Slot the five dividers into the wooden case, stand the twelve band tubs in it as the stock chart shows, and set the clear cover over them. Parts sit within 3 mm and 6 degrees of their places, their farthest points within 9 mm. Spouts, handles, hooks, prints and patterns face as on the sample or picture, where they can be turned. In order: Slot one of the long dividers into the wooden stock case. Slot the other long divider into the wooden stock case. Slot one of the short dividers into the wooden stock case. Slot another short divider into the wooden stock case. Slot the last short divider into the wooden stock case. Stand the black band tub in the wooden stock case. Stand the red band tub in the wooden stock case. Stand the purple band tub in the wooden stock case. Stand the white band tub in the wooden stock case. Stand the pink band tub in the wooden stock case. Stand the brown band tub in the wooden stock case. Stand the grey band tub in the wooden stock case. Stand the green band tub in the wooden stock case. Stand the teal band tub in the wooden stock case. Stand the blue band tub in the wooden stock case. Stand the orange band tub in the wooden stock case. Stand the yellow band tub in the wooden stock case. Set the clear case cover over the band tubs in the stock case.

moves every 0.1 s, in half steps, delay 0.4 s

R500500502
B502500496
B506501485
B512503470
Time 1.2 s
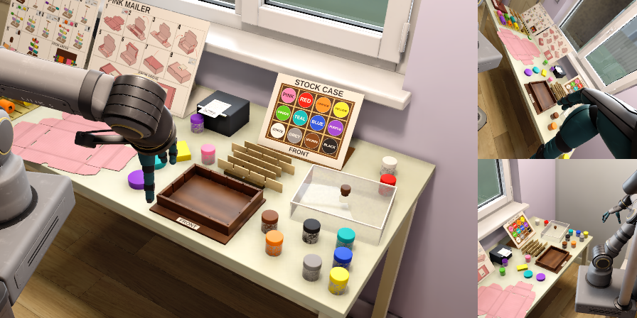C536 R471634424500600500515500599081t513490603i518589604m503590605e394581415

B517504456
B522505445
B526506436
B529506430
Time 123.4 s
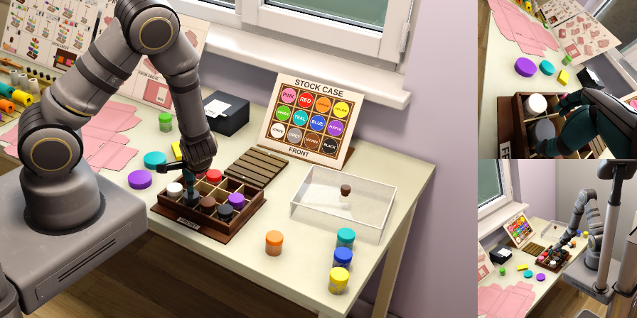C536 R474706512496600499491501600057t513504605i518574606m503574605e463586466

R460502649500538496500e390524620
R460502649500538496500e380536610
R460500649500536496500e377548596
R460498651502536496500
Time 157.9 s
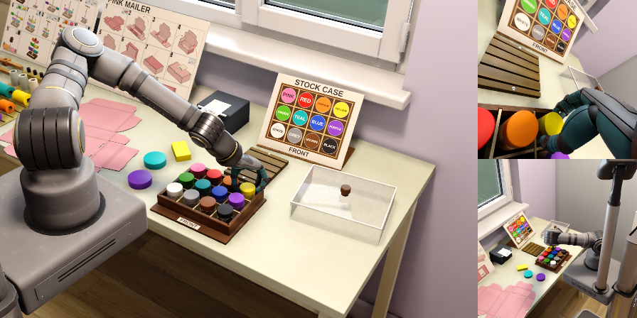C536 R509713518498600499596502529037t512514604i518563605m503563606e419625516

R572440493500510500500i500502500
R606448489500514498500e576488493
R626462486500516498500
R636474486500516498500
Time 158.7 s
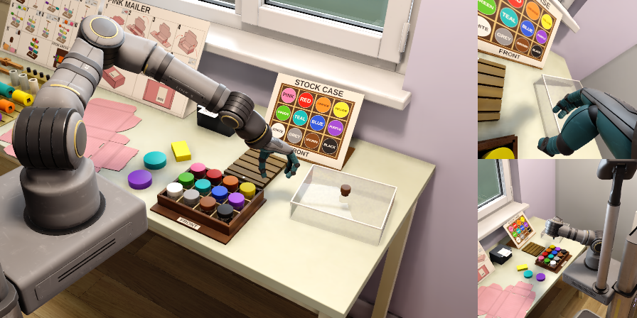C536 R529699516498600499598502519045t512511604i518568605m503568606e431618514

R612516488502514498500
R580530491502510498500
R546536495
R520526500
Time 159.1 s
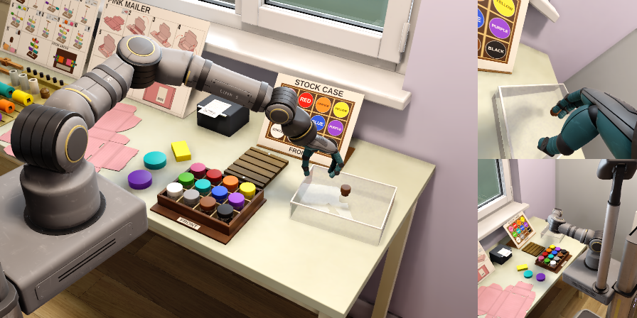C536 R554696513499600500600501508045t512511604i518568605m503568606e451626509

hold
hold
hold
hold
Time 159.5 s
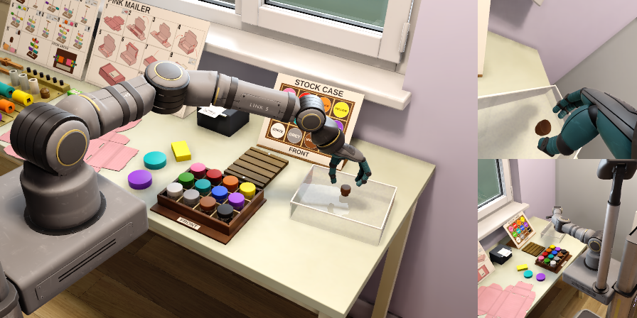C536 R567701512500600500600500502045t512511604i518568605m503568606e465636500

hold
hold
R498498500
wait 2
R500500500
hold
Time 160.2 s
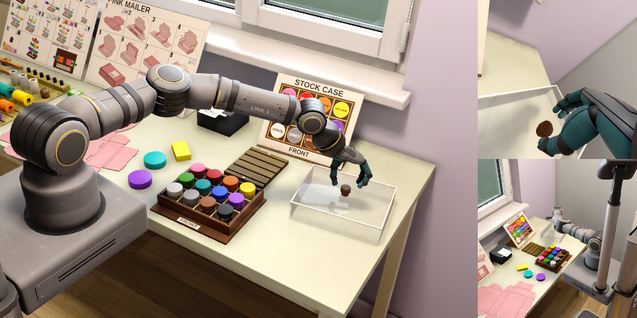C536 R568702512501600500600499503045t512511604i518568605m503568606e466637500

hold
R500516498t500506500i500494500m500494499
R502530498498502502500t500512500i500489500m500488499
R502530498t500512500i500488500m500488500
R500518500t500511500i500488500m500488500
R500506500t500510500i500490500
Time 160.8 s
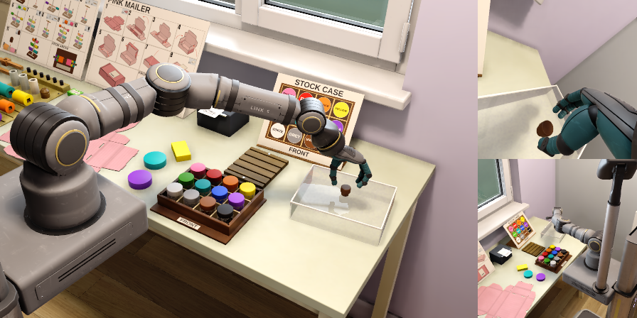C536 R567702512501600500600499503045t512511604i518568605m503568606e465637500

R500502500t500497500i500495500m500495500
Rt501502499i499498499m500499499
Rt501508498i499496498m500499499
Rt501514497i499495498m500499499
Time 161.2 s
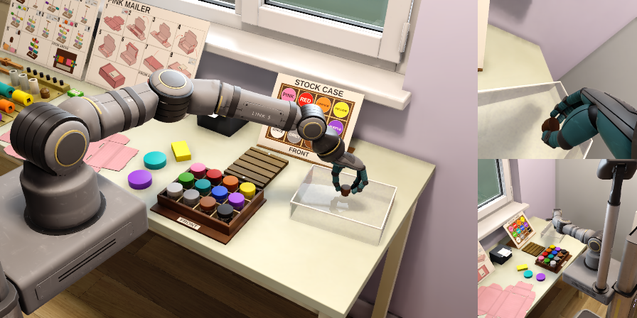C536 R568707512500600499600500502021t512522605i518555605m503555605e466640499

R500496500t501512497
R500472500t501512497i500493498m501496499
R496442500i500492498e486474514
R480408500
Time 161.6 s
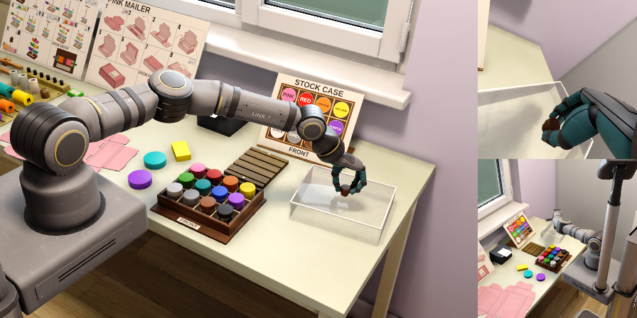C536 R568707512500600500600500502018t512522605i518553605m503553605e467640499

R458392503
R424404507500504500500
R394432507e397436555
R374468510500506500500e381450552
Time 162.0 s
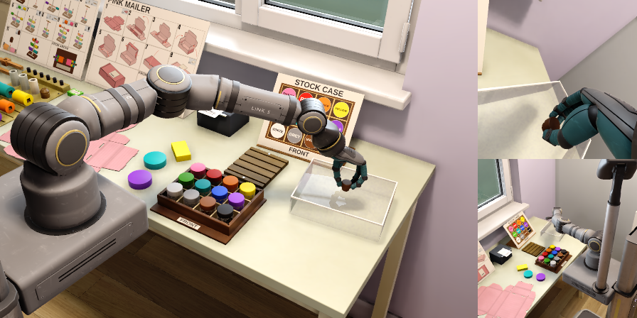C536 R567701512500600499600500502018t512523605i518553606m504553606e466637500

R366492510500506502500e373466542
R364502508500506502500e372472530
R364502508500506502500e370476518
R364498506498506500500e368478506
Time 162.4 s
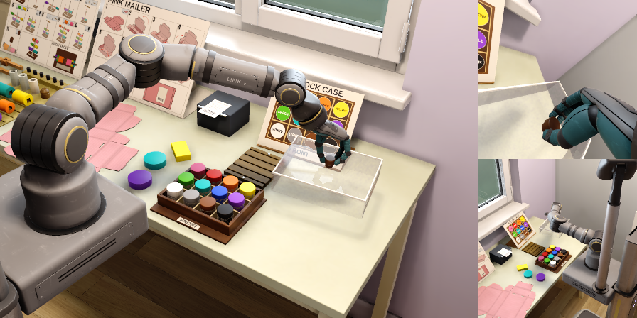C536 R553686513500600500600500500017t512523605i519553606m504553606e452625508

R364498508498506500500e366488496
R364498508498506500500e366494484
R366500508500508500500e368504474
R370508506e373512464
